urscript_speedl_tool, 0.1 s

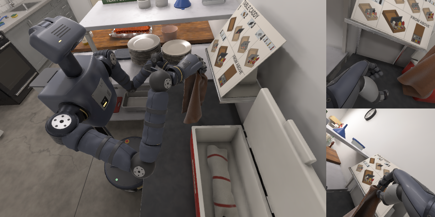R 98 407 520, 46 77 44, 55 -64 54, 2, tips 13 42 122, 21 59 126, 4 58 125, -13 51 121, -28 54 110. L 50 652 722, 22 53 -82, -97 0 -26, 44, tips 15 -17 124, 21 -76 125, 4 -76 125, -12 -77 122, -28 -79 109. Base. Camera 848, -7 78 62, 100 9 0

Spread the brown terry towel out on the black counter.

speedl(in_tool([0.000, 0.000, 0.000, 0.00, 0.00, 0.00]), a=5) # right
rq_move(255) # right
set_thumb([0.000, 0.000, 0.000]) # right
set_index([0.000, 0.000, 0.000]) # right
set_middle([0.000, 0.000, 0.000]) # right
set_ring([0.000, 0.000, 0.000]) # right
set_little([0.000, 0.000, 0.000]) # right
speedl(in_tool([0.000, 0.000, 0.000, 0.00, 0.00, 0.00]), a=5) # left
rq_move(137) # left
set_thumb([0.000, 0.000, 0.000]) # left
set_index([0.000, 0.000, 0.000]) # left
set_middle([0.000, 0.000, 0.000]) # left
set_ring([0.000, 0.000, 0.000]) # left
set_little([0.000, 0.000, 0.000]) # left
set_base([0.000, 0.000, 0.00])
